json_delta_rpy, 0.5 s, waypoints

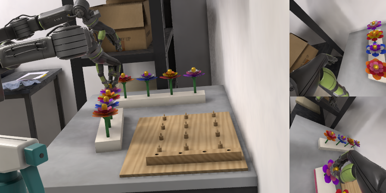R 475 -217 144, 2 0 -100, 98 20 2, 7, tips 15 36 124, 25 57 125, 6 59 124, -10 43 56, -22 42 51. L 645 37 236, 0 0 -100, -100 0 0, 96, tips 15 12 123, 21 -106 124, 4 -106 125, -13 -107 122, -28 -104 102. Base. Camera -356 -1619 482, 56 79 -24, 80 -59 -10

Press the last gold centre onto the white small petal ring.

{"right": {"position": {"x": -1.7, "y": -1.2, "z": 7.6}, "rotation": {"roll": -0.2, "pitch": 0.9, "yaw": 0.0}, "grip": 0.00, "thumb": {"thumb_x": 1.2, "thumb_y": 9.3, "thumb_z": -2.9}, "index": {"index_x": -2.1, "index_y": -5.5, "index_z": -1.8}, "middle": {"middle_x": 0.4, "middle_y": -4.6, "middle_z": -1.5}, "ring": {"ring_x": -0.2, "ring_y": 0.3, "ring_z": -0.1}, "little": {"little_x": 0.0, "little_y": 0.0, "little_z": -1.0}}, "left": {"position": {"x": 1.5, "y": -0.7, "z": -0.7}}, "base": {"forward": -0.1, "left": 0.0, "turn_left": 0.0}}
